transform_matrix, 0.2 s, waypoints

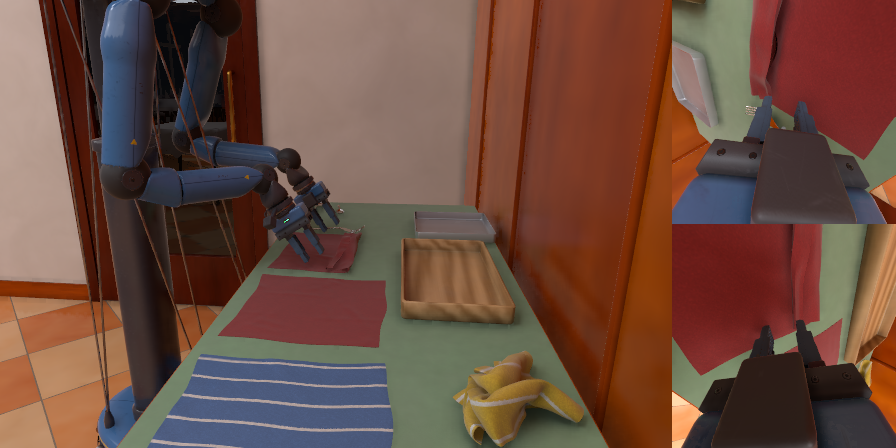R 371 -40 39, 54 1 -84, 84 1 54, 34. L 378 200 44, 54 0 -84, -84 -1 -54, 34. Base. Camera 597 -1183 468, -14 95 -29, 99 14 -1
right matrix: -0.011 0.843 0.537 0.371 1.000 0.009 0.005 -0.040 0.000 0.537 -0.843 0.039; gripper: 0.034
left matrix: 0.007 -0.842 0.539 0.378 -1.000 -0.006 0.003 0.200 0.001 -0.539 -0.842 0.044; gripper: 0.034
base: 0.000 0.000 0.000

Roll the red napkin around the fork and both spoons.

right matrix: -0.011 0.884 0.468 0.356 1.000 0.009 0.005 -0.039 0.000 0.468 -0.884 0.041
left matrix: 0.007 -0.883 0.470 0.361 -1.000 -0.007 0.002 0.201 0.001 -0.470 -0.883 0.044
